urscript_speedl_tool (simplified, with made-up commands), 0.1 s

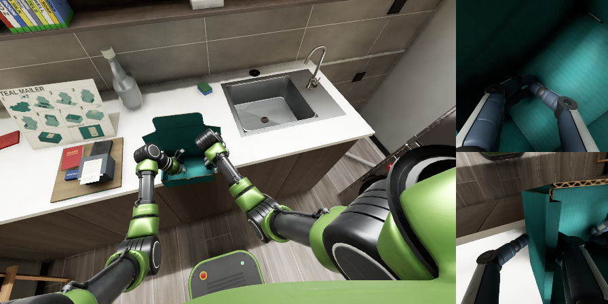R -73 808 452, -28 96 6, -95 -27 -17, 4, tips 0 -11 143, 12 10 145, -12 10 145. L -228 814 456, 9 86 50, 76 26 -59, 0, tips 0 2 145, 12 -6 146, -12 -6 144. Base. Camera 1742, 0 84 55, 100 0 0

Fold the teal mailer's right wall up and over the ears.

right: speedl(in_tool([0.001, -0.006, 0.017, 0.00, 0.00, 0.00]), a=5)
right: rq_move(255)
right: set_thumb([0.000, 0.000, 0.000])
right: set_index([0.000, -0.015, -0.004])
right: set_middle([0.000, -0.014, 0.003])
left: speedl(in_tool([0.000, 0.000, 0.000, 0.00, 0.00, 0.00]), a=5)
left: rq_move(254)
left: set_thumb([0.000, 0.000, 0.000])
left: set_index([0.000, 0.000, 0.000])
left: set_middle([0.000, 0.000, 0.000])
set_base([0.000, 0.000, 0.00])
